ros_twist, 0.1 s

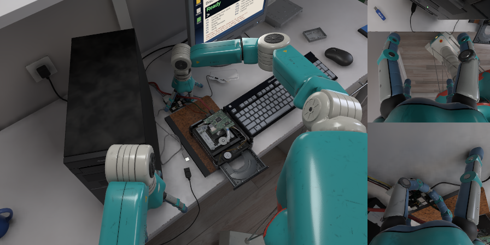R 441 -545 6, 2 4 -100, -76 65 1, 5, tips 0 -9 111, 88 0 115, 0 9 112, -87 0 116. L 416 -46 276, 0 0 -100, 0 -100 0, 126, tips 0 73 123, 73 0 123, 0 -73 123, -73 0 123. Camera 269 138 937, 14 -52 -84, -99 -16 -7

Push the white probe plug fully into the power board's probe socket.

right_twist: {linear: {x: 0.006, y: 0.004, z: 0.005}, angular: {x: -0.01, y: 0.06, z: 0.04}}
right_gripper: {position: 0.000}
right_thumb: {thumb_x: 0.000, thumb_y: 0.000, thumb_z: 0.000}
right_index: {index_x: 0.000, index_y: 0.000, index_z: 0.000}
right_middle: {middle_x: 0.000, middle_y: 0.000, middle_z: 0.000}
right_ring: {ring_x: 0.000, ring_y: 0.000, ring_z: 0.000}
left_twist: {linear: {x: 0.000, y: 0.000, z: 0.000}, angular: {x: 0.00, y: 0.00, z: 0.00}}
left_gripper: {position: 0.126}
left_thumb: {thumb_x: 0.000, thumb_y: 0.000, thumb_z: 0.000}
left_index: {index_x: 0.000, index_y: 0.000, index_z: 0.000}
left_middle: {middle_x: 0.000, middle_y: 0.000, middle_z: 0.000}
left_ring: {ring_x: 0.000, ring_y: 0.000, ring_z: 0.000}
